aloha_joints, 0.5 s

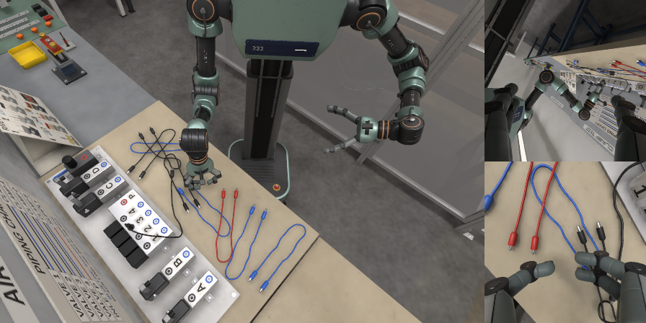R joints 4 3 111 5 -106 75, 461 -245 911, 15 2 -99, 29 -96 2, 24, tips 0 -22 129, 12 20 130, -12 20 131. L joints -14 51 116 -62 86 27, 302 188 1064, -23 -91 -34, 93 -10 -36, 126, tips 0 75 145, 12 -74 147, -12 -74 147. Torso joints 803. Base. Camera 869 -109 1780, -51 0 -86, -4 100 2
[-0.246, 0.891, 2.027, -1.074, 1.493, 0.478, 1.00, 0.000, 0.075, 0.145, 0.012, -0.074, 0.147, -0.012, -0.074, 0.147, 0.077, 0.056, 1.932, 0.083, -1.852, 1.304, 0.19, 0.000, -0.022, 0.129, 0.012, 0.020, 0.130, -0.012, 0.020, 0.131, 0.803, 0.000, 0.000, 0.000]

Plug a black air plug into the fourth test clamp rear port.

[-0.249, 0.887, 2.049, -1.086, 1.484, 0.494, 1.00, 0.000, 0.075, 0.145, 0.012, -0.074, 0.147, -0.012, -0.074, 0.147, 0.070, 0.080, 1.939, 0.113, -1.848, 1.316, 0.19, 0.000, -0.022, 0.129, 0.012, 0.020, 0.130, -0.012, 0.020, 0.131, 0.803, -0.012, -0.025, -0.072]
